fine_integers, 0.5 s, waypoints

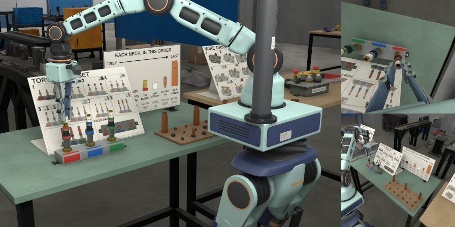R 528 432 169, 1 0 -100, -44 90 0, 19. Base. Camera -822 1045 586, 75 -60 -28, -62 -78 0
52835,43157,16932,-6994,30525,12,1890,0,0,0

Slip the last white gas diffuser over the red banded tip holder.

52808,43127,15670,-7002,30605,46,0,-5,11,4
